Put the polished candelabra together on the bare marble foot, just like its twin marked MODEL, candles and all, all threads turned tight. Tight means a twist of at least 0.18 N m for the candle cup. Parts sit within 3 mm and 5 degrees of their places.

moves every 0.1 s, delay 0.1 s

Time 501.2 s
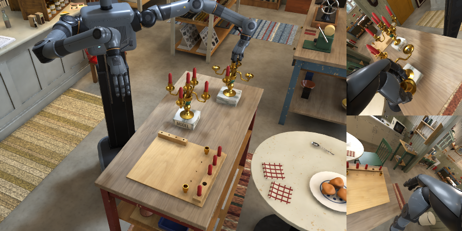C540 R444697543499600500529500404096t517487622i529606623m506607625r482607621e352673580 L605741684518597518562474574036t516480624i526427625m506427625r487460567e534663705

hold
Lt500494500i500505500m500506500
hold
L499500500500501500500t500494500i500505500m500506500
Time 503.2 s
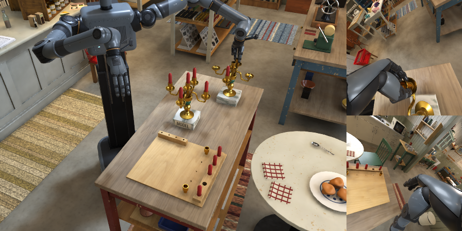C540 R444697543499600500529500404096t517487622i529606623m506607625r482607621e352673580 L606742685498595468493468405020t518472624i525435624m506435625r487459557e530654708

L502499499499552498500t497494498r500499499
L502499498498552499500m500502499
L501501498499551499500
L501501498499548498500t500492498i500506499
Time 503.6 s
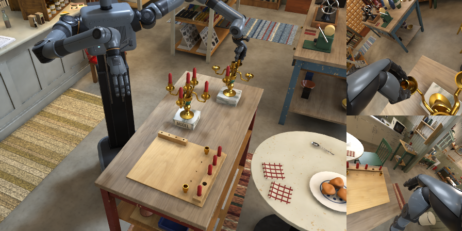C540 R444697543499600500529500404096t517487622i529606623m506607625r482607621e352673580 L606741685479595478427469438020t515472623i525433624m506437624r486457556e526648713

L500500497498544498500t501492498i499508498
L499500497498538499500t501491498m500502499
L498500496499531499500
L499500497500518500500t502492498i499509498m500503499
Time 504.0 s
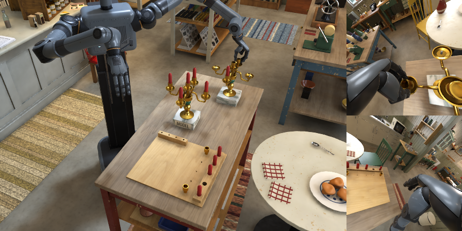C540 R445697543499600500529500404096t517487622i529606623m506607625r482607621e352673580 L607741685473596493404473492019t515470623i525432625m506438623r486457556e524647717

Lt501492498i499508498
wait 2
Lt500496499i500504499m500501500
Lt500501500i500501500m500500499
L498500498499499501500i500499500m500499500
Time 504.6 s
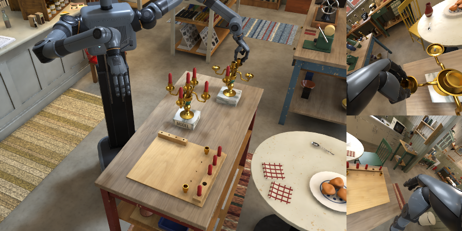C540 R445697543499600500529500404096t517487622i529606623m506607625r482607621e352673580 L607741685473596497404473502019t517471623i526431625m506439623r486457556e524648717

L498500498499498500500t500502500i500499500m500498500
L497500498500491498500t500502500i500498500m500497500
L497500498501483495500t500503500i500498500m500497500
L497500499502472495500t500504500i500496500m500496500
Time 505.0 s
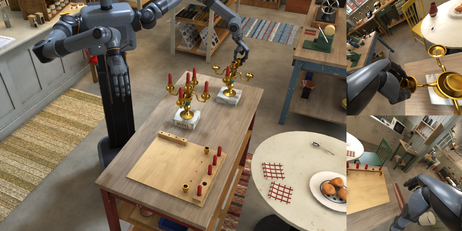C540 R445697543499600500529500404096t517487622i529606623m506607625r482607621e352673580 L606741685476597494403475493024t517473623i526429625m506436623r486457556e523647718

L498500499503463495500t500503500m500496500e502496492
L498500499504456496500i500499500
L499500500505451496500i500502500
L500500501507448497500
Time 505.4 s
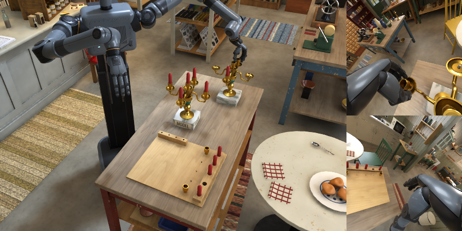C540 R444697543499600500529500404096t517487622i529606623m506607625r482607621e352673580 L605742684488598486421482441031t516476623i526426625m506431623r486457556e524645714

L500500501508446498500m500501500
L500500500509450498500t500501500i500501500m500499501r500501503
L499500500510459499500m500498501r500501505
L499500500507473500500m500497501r500500506
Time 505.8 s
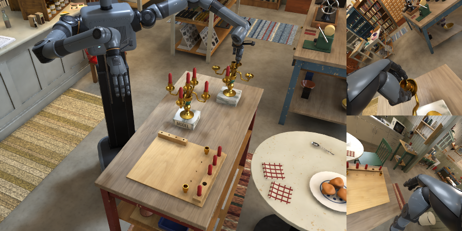C540 R444697543499600500529500404096t517487622i529606623m506607625r482607621e352673580 L606742684499600491481491402031t516477623i526428625m506431624r487458558e531654706

L499500500503488500500t500501501r500501506
Lr500501505
Lr500501504
hold
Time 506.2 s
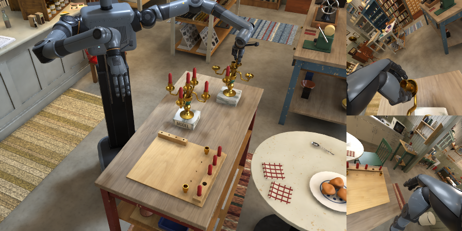C540 R444697543499600500529500404096t517487622i529606623m506607625r482607621e352673580 L606742684500600495499495400033t516478624i526428625m506429624r487459565e534660702

hold
hold
L501500500
L501500500
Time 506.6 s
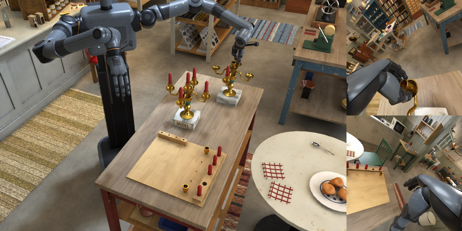C540 R445697543499600500529500404096t517487622i529606623m506607625r482607621e352673580 L606742684500600495499495400033t516478624i526428625m506429624r487459566e534660702

hold
hold
Lt501497500i500502500
Lt501493500i499505500m500504501
L500500501500501500500i499505500
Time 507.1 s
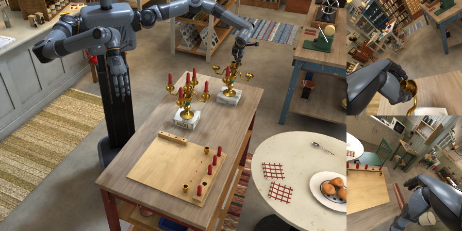C540 R444697543499600500529500404096t517487622i529606623m506607625r482607621e352673580 L606742684500600495499495400031t517477624i526429625m506429624r487459566e534660702

L500500501500503500500t500495500i499506500m500505500
L499499500500514500500t500499499i500501499m500501499
L499499500500528499500t500495498i500502499m500502498
L499499500499540499500t501491498i500503499m500503499r500500497
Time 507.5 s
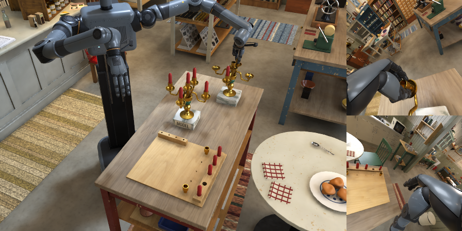C540 R445697543499600500529500404096t517487622i529606623m506607625r482607621e352673580 L606742684500600495483495402022t517472624i525434624m506433624r487459566e533658703

L499499500499548499500t501487496i500506498m500506498
L498499501499546498500t501481494i499508498m500509497r500500497e481474519
L499499501499539498500t499483494r500500497
L500499502499523499500t498484495i500505499m500510497r500500497
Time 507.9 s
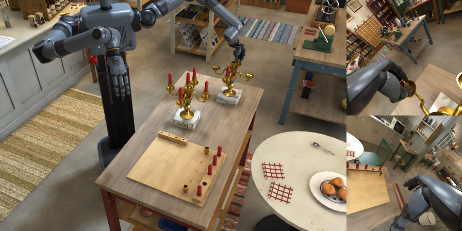C540 R444697543499600500529501404096t517487622i529606623m506607625r482607621e352673580 L606742683500600495425497433016t520468623i525438623m506433624r487459563e526647711

L500499503500508500500t497487496i500504499
L500499502t496488496m500509497r500500497
Lt495489496i500503499m500507497
Lt496492498i500502500m500505499
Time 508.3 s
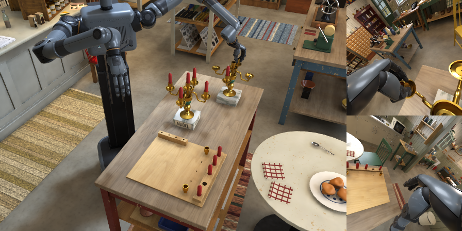C540 R445697543499600500529500404096t517487622i529606623m506607625r482607621e352673580 L606742683500600496417497444016t520468623i525438623m506434624r487459560e524644713

Lt499497500i500501500m500502500r500500501
Lt500501500i500499500m500499500r500500502
Lt500501500i500499500
Lt500501500i500498500m500498500
Lt500502500i500497500m500497500
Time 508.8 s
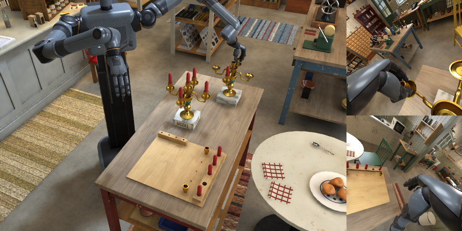C540 R444697543499600500529500404096t517487622i529606623m506607625r482607621e352673580 L606742683500600495417497444019t521470623i525437624m506433625r487459560e524644713

Lt499506500i501493500m500494500r500500501
Lt497509500i501493501m500496500r500500503
Lt496508500r500501504
Lt497504500i500497501m500499500r500501504
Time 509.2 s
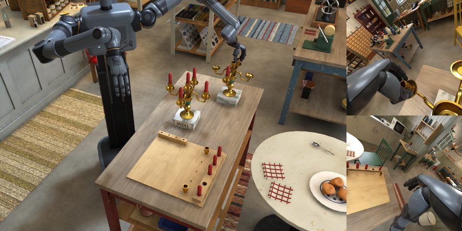C540 R444697543499600500529500404096t517487622i529606623m506607625r482607621e352673580 L606742684500600496417497444030t520476624i526431624m506428625r487459562e524644714

Li500498500r500500503
hold
hold
Lr500500501
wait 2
L500493500t500505500i501494500m500494500
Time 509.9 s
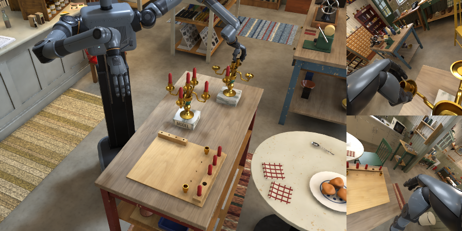C540 R444697543499600500529500404096t517487622i529606623m506607625r482607621e352673580 L606742684500600495417497444036t517480624i526427625m506427625r487460567e524644714

L500486500t500507500i501493500m500493500
L501480499500498500500
L503478496500494500500
L508482492500487500500
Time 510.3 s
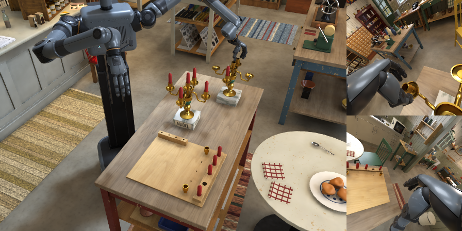C540 R444697543499600500529500404096t517487622i529606623m506607625r482607621e352673580 L606737683500600495418497443048t517485624i526421625m506421625r487460567e522642714

L513488488501481500500
L517493485501477500500
L519495483501475499500
L518495483502476499500
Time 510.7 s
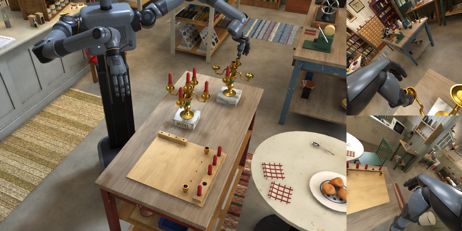C540 R444697543499600500529500404096t517487622i529606623m506607625r482607621e352673580 L611730679501600495436497423050t517486624i527420625m506420625r487460567e527648710

L516496484502477500500
L513497486501482500500
L511498488501489500500
L507498493501495499500
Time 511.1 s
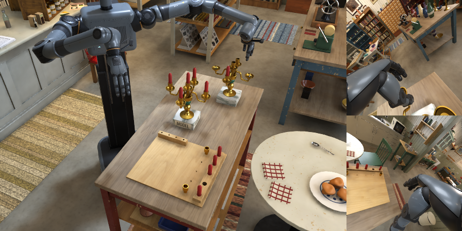C540 R444697543499600500529500404096t517487622i529606623m506607625r482607621e352673580 L618729672501600497465498406050t517486624i527420625m506420625r487460567e535662698

hold
hold
L499500501500500500500
hold
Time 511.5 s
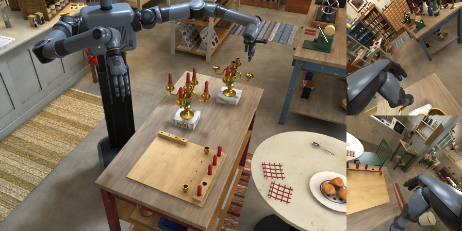C540 R444697543499600500529500404096t517487622i529606623m506607625r482607621e352673580 L619728670502600498469499405050t517486624i527420625m506420625r487460567e536665694

hold
B500500499
B503500493
B508500482
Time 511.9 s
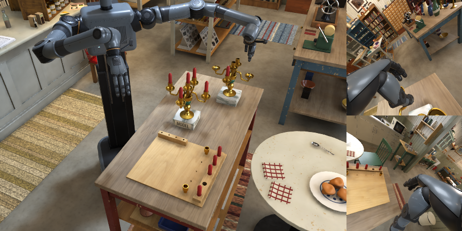C540 R444697543499600500529500404096t517487622i529606623m506607625r482607621e352673580 L619729670501600498469499405050t517486624i527420625m506420625r487460567e536665694

B514500469
R498502495 L499500495 B519499456
B523499445
R497502496 L498499495 B527498438
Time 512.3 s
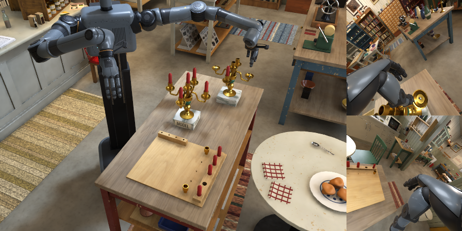C540 R434697536499600500521500402096t517487622i529606623m506607625r482607621e344673580 L619729648501600497462498408050t517486624i527420625m506420625r487460567e537665678

L498498498 B531498433
B533498428
B533498426
R499500500 L499500499 B533497424
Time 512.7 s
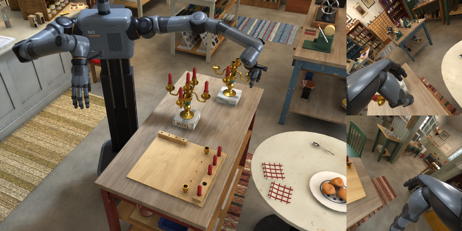C540 R404697520499600500501500400096t517487622i529606623m506607625r482607621e325673582 L608728592501600498444498417050t517486624i527420625m506420625r487460567e535665638

B533497426
B532498432
B528498440
L501499503 B524498447
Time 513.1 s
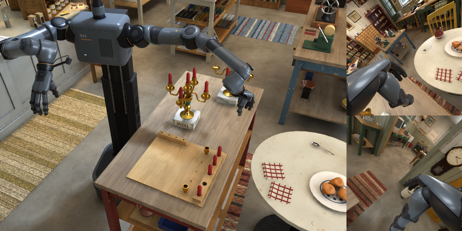C540 R368698510499600501478501402096t517487622i529606623m506607625r482607621e306673589 L583729534500600498426499432050t517486624i527420625m506420625r487460567e522665596

R502498503 B520499455
L502499504 B516499468
R502499502 L503499503 B510499480
R503499501 B504500491
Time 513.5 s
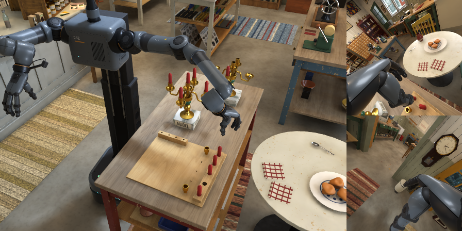C540 R345698508500600501465501406096t517487622i529606623m506607625r482607621e295673595 L561728502500600498418499443050t517486624i527420625m506420625r487460567e510665572

L503500503
hold
L501500502
hold
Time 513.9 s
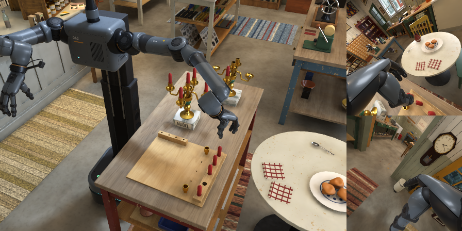C540 R343697508499600501464500407096t517487622i529606623m506607625r482607621e294673595 L560728500500600498417499444050t517486624i527420625m506420625r487460567e509665569

hold
hold
hold
hold
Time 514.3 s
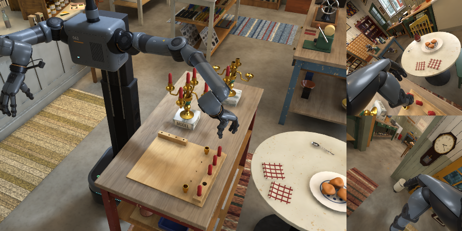C540 R343697508499600501463501407096t517487622i529606623m506607625r482607621e294673595 L559728499500600498417499444050t517486624i527420625m506420625r487460567e509665569

L496504498500501500500t500497500i500502500m500502500
L490510494500502500500t500496500i500501500m500501500
L483517490500505500500t500489499i500505500m500505499r500500498
L478522487500509500500t500499500i500501500m500501500r500500499
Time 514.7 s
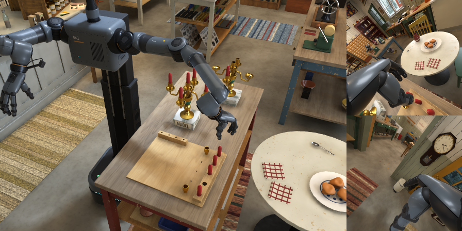C540 R343697509499600501463500407096t517487622i529606623m506607625r482607621e294673595 L557731498500600497416498446047t517485624i526421625m506421625r487460567e509666569

L472528483500513500500t500493499i500504500m500505499r500500499
L468533480500517500500t500503500i500501500m500501500r500500501
L465536479500520500500
L463537478500521500500
